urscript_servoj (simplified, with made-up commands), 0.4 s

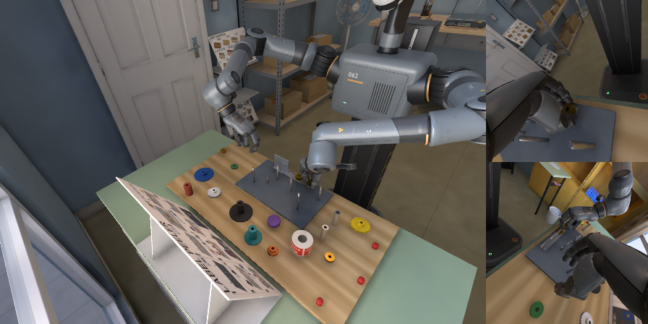R joints 89 83 -88 99 140 -70 -76, 527 -246 134, 0 0 -100, -15 99 0, 45, tips 17 16 124, 26 78 125, 6 78 124, -13 41 66. L joints 92 48 -92 101 136 -62 -81, 452 -1 46, 1 0 -100, 71 70 1, 20, tips 17 -29 123, 25 -66 125, 6 -65 124, -13 -40 66. Torso joints 605. Base. Camera 1032 287 662, -52 -57 -64, -70 71 -6
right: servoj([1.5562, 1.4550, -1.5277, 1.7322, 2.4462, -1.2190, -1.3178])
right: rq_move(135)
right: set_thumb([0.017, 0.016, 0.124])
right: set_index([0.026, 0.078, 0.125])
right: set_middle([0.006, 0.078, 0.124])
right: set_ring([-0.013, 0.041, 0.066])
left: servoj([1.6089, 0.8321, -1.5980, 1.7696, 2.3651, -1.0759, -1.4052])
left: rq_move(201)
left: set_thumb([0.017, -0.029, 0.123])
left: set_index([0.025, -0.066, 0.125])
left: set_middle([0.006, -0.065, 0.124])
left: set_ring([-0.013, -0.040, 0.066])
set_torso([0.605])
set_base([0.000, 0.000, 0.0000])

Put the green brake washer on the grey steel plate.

right: servoj([1.5569, 1.4559, -1.5275, 1.7340, 2.4458, -1.2187, -1.3167])
right: rq_move(134)
right: set_index([0.027, 0.078, 0.125])
right: set_ring([-0.013, 0.040, 0.066])
left: servoj([1.6023, 0.5716, -1.5378, 1.5323, 2.2936, -1.5710, -1.9783])
left: rq_move(248)
left: set_thumb([0.019, -0.052, 0.116])
left: set_index([0.024, -0.052, 0.121])
left: set_middle([0.006, -0.053, 0.120])
left: set_ring([-0.013, -0.040, 0.061])
set_base([0.000, 0.000, -0.0001])
